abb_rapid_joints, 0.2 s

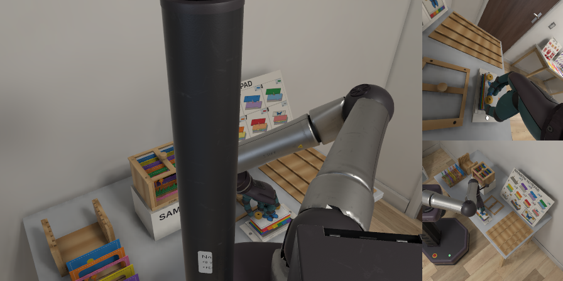R joints 21 81 61 112 76 -96 -17, 439 78 61, 0 0 -100, 33 -94 1, 29, tips 15 24 124, 24 68 125, 6 69 125, -10 40 58, -22 39 53. Torso joints 732. Base. Camera -286 121 811, 81 10 -57, 12 -99 -1
MoveAbsJ [20.8,80.8,61.3,112.2,76.0,-95.5,-17.0], vmax, fine, tool0;
g_MoveTo 29.2;
Set_thumb [14.6,24.3,123.7];
Set_index [23.9,68.3,125.1];
Set_middle [5.9,68.7,125.1];
Set_ring [-9.9,40.4,58.3];
Set_little [-21.6,39.5,53.0];
Set_torso [731.9];
Set_base [0.0,0.0,0.0];

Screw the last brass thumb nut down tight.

MoveAbsJ [23.9,76.1,57.4,121.0,62.8,-85.9,-31.5], vmax, fine, tool0;
g_MoveTo 29.3;
Set_thumb [14.5,25.1,123.7];
Set_index [23.9,69.2,125.1];
Set_middle [5.9,69.3,125.0];
Set_ring [-10.0,40.2,61.9];
Set_little [-20.9,39.1,55.1];
Set_base [0.1,0.0,0.0];
